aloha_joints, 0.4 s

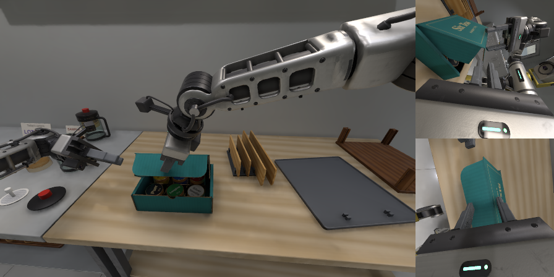R joints 123 13 -112 99 -78 46 -3, 460 80 177, 35 40 -85, 94 -10 34, 51. L joints 73 55 -76 67 -17 91 -40, 469 220 169, -22 -97 -15, -60 1 80, 12. Torso joints 318. Base. Camera 130 -5 417, 87 -5 -49, -5 -100 0
[1.277, 0.965, -1.331, 1.172, -0.299, 1.588, -0.695, 0.11, 2.149, 0.218, -1.959, 1.728, -1.366, 0.795, -0.055, 0.46, 0.318, 0.000, 0.000, 0.000]

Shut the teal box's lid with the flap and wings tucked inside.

[1.429, 0.943, -1.346, 1.068, -0.481, 1.686, -0.826, 0.29, 2.149, 0.217, -1.960, 1.727, -1.368, 0.794, -0.054, 0.46, 0.318, 0.000, 0.000, 0.000]
